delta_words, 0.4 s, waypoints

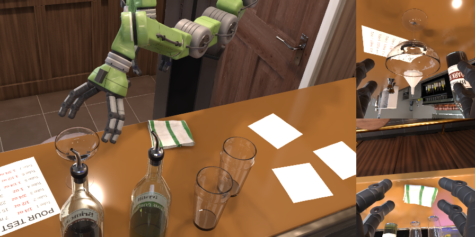R -12 697 1092, 15 91 -40, 93 0 36, 66, tips 18 -41 147, 18 41 147, -18 41 147, -18 -41 147. L -144 653 753, -36 77 -53, 83 0 -56, 118, tips 18 67 147, 18 -66 146, -18 -67 147, -18 68 147. Camera 1894, 7 63 77, 99 -11 0

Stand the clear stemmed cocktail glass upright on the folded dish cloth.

R right 0 tipaway 0 open 1i500500500m500500500r500500500 L left 24 down 42 near 28 tipaway 0 close 1t500500500i500500500m500500500r500500500
